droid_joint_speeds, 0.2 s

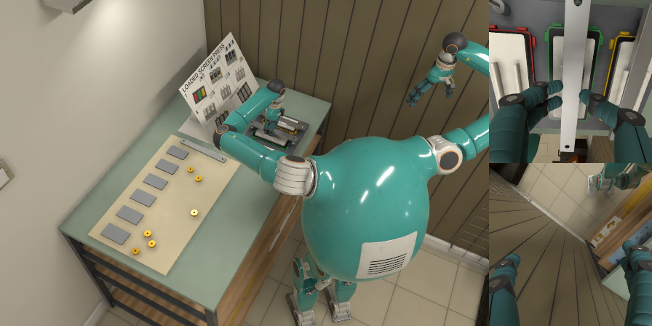R joints -20 109 65 122 -55 106 137, 267 -350 1153, 0 0 -100, 0 100 0, 126, tips 0 -75 146, 12 74 147, -12 74 147. L joints 71 45 -54 93 -108 95 17, 497 153 871, 1 0 -100, 76 -65 1, 20, tips 0 20 145, 12 -17 146, -12 -18 146. Torso joints 472. Base. Camera -711 571 2262, 60 -15 -79, -23 -97 0

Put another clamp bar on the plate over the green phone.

[0.00, -0.01, 0.00, 0.00, 0.00, 0.00, 0.00, 0.00, 0.000, 0.000, 0.000, 0.000, 0.000, 0.000, 0.000, 0.000, 0.000, -0.05, -0.03, -0.04, -0.04, -0.06, -0.07, -0.02, 0.96, 0.000, 0.000, 0.000, 0.000, 0.000, 0.000, 0.000, 0.000, 0.000, 0.000, 0.000, 0.000, 0.00]
